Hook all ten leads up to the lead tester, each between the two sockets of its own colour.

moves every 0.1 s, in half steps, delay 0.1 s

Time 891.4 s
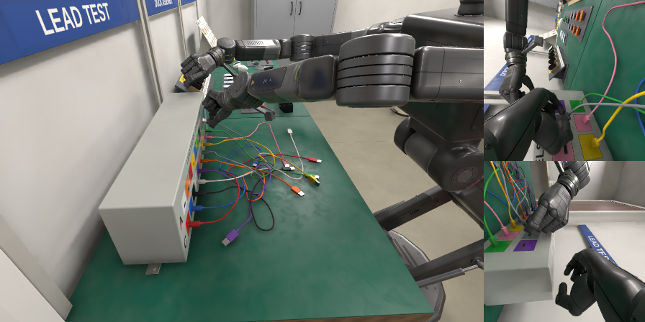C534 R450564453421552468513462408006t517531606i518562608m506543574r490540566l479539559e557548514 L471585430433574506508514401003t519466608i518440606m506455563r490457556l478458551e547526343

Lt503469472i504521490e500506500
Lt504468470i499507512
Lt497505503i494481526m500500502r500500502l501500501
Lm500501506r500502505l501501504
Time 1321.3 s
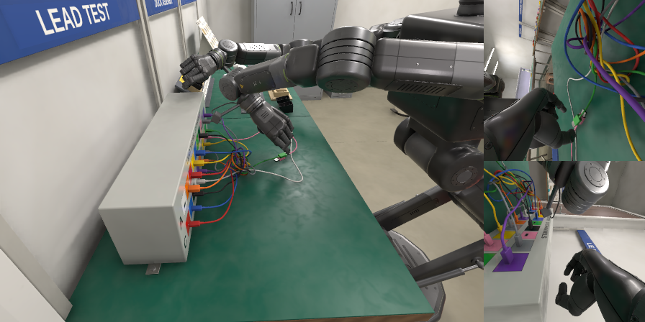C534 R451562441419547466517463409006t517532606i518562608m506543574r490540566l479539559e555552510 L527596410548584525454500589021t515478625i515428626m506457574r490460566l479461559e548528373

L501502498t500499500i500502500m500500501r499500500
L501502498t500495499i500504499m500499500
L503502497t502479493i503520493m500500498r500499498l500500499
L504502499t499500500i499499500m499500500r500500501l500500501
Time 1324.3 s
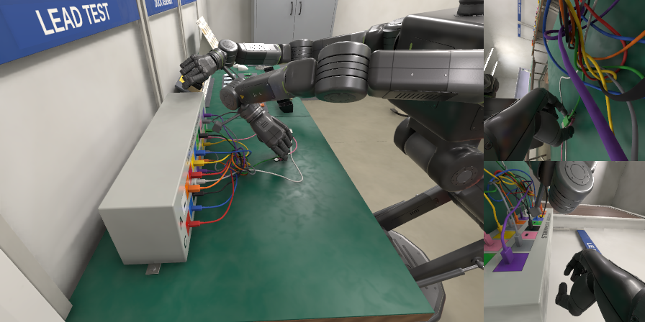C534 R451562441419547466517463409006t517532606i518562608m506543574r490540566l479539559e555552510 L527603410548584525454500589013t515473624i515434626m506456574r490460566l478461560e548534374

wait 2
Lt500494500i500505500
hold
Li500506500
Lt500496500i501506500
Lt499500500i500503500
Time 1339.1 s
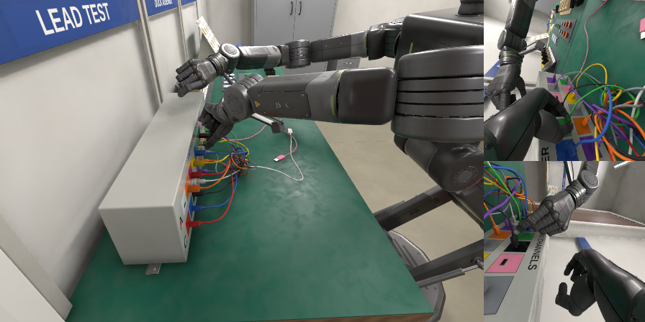C534 R453559417417542463521463410006t517532606i518562608m506543574r490540566l479539559e550551501 L475583396443582503504506400003t517466624i517441625m506455562r490457556l478458551e555524318

hold
hold
hold
L501498498499500504500
L503500497497498505500
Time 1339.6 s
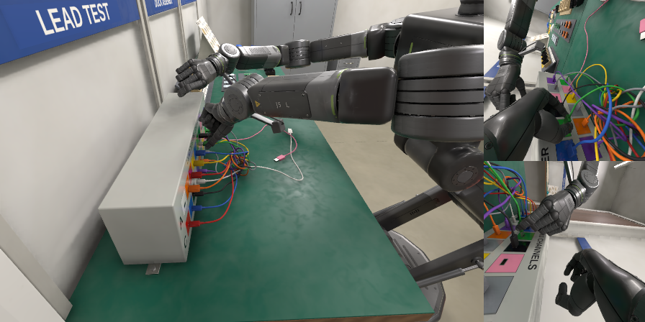C534 R453559417417542463521463410006t517532606i518562608m506543574r490540566l479539559e550551501 L476583396443582503504506400003t516466624i517441625m506455562r490457556l478458551e555524318

L501498498497498505500
hold
L498498501
L498498501
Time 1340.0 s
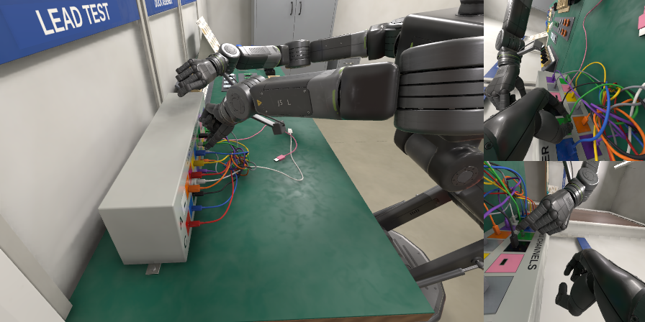C534 R453559418417542463521463410006t517532606i518562608m506543574r490540566l479539559e550551501 L475583396441581501504505400003t516466624i517441625m506455562r490457556l478458551e556523318

L498498501
hold
L500498500
L498498499
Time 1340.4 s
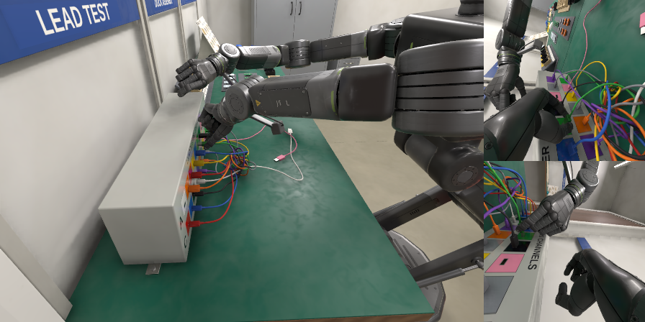C534 R453559418417542463521463410006t517532606i518562608m506543574r490540566l479539559e550551501 L475583396441581501504505400003t517466624i517441625m506455562r490457556l478458551e555523318

hold
hold
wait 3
L498498499
L495496497
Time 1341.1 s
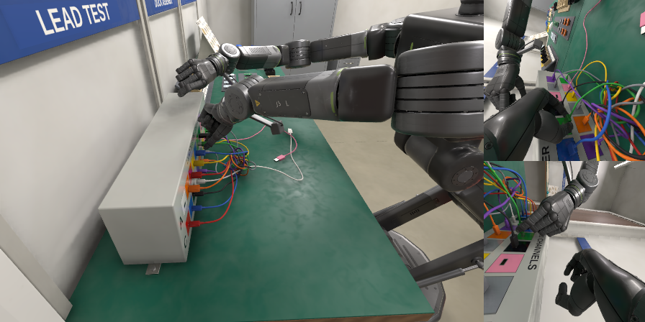C534 R453559418417542463521463410006t517532606i518562608m506543574r490540566l479539559e550551501 L474583396441581502504505400003t517466624i517441625m506455562r490457556l478458551e555524318

L493496498
L493496496
L491496497
L490496495
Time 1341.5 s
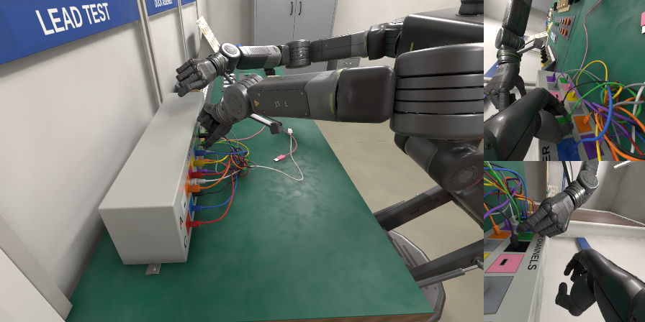C534 R454559418417542463521463410006t517532606i518562608m506543574r490540566l479539559e550551501 L474583396441581502504505400003t517466624i517441625m506455562r490457556l478458551e555524319

L488496495
L488496493
L488496493
L490498495
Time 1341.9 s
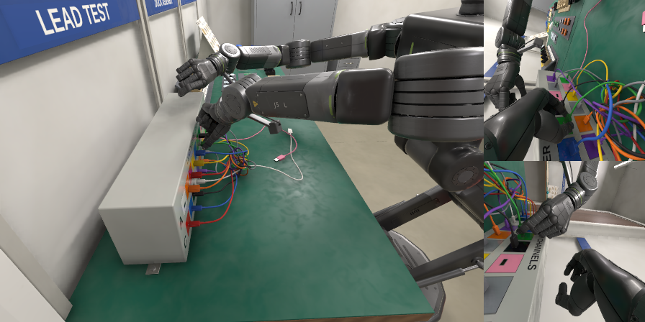C534 R454559418417542463521463410006t517532606i518562608m506543574r490540566l479539559e550551501 L473583396441581502504505400003t518466624i517441625m506455562r490457556l478458551e555525319

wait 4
Lt499473488
hold
hold
L495498497t499486495i501515494
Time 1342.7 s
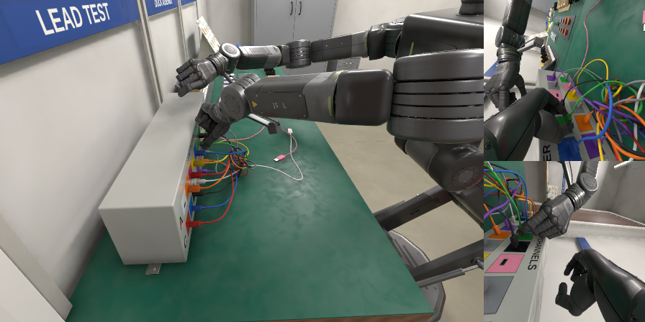C534 R454559418417542463521463410006t517532606i518562608m506543574r490540566l479539559e550551501 L473583396441581502504505400003t518466624i517441625m506455562r490457556l478458551e555525319

L499498498t500501500i500501500
L499498498i500499500
L499498498t500501500i501499500
L502498499t500502500i500499500
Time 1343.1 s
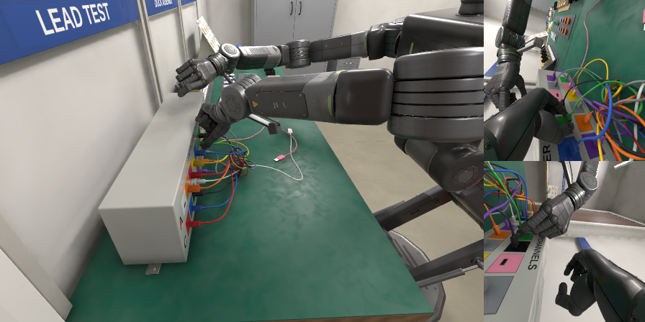C534 R453559417417543463521463410006t517532606i518562608m506543574r490540566l479539559e550551501 L473583396441581502504505400005t518467624i516439626m506455562r490457556l478458551e555525319

Lt500503500i500498500
L508496500498500501500t498505500i499496499m500501504r500502503l500501501
L513498500496500501500t498503500m500502507r500503504l501503503
L519498501495500504500t498502500i499497500m500501508r500503504l501502505
